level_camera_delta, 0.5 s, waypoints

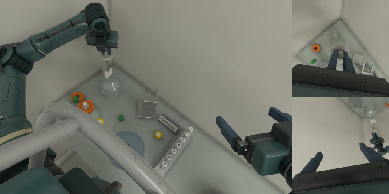R 260 297 158, -2 52 85, -97 20 -14, 110. L -108 498 546, 2 94 34, 100 0 -5, 16. Base. Camera 846, 10 83 55, 99 -12 0

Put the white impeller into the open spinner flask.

R500500500 L502535525500500500484
